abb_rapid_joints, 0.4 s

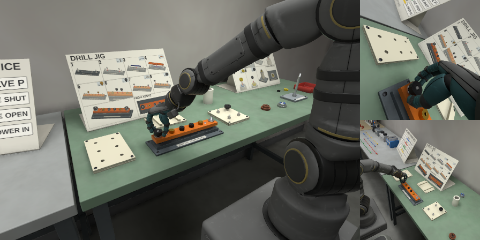R joints 27 -2 45 128 19 12 -23, 451 154 62, 10 1 -100, 91 41 9, 32, tips 12 16 104, 20 61 106, 6 61 105. Torso joints 431. Base. Camera -49 383 369, 76 -48 -44, -53 -85 0
MoveAbsJ [26.9,-2.3,45.1,127.6,18.8,12.4,-23.1], vmax, fine, tool0;
g_MoveTo 32.1;
Set_thumb [12.4,16.3,104.3];
Set_index [20.0,61.1,105.6];
Set_middle [5.7,61.0,105.2];
Set_torso [431.4];
Set_base [0.0,0.0,0.0];

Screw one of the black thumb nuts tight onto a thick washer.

g_MoveTo 4.3;
Set_thumb [14.0,36.1,100.1];
Set_index [18.8,46.0,103.0];
Set_middle [4.8,48.7,102.1];
Set_base [0.0,-0.1,0.0];
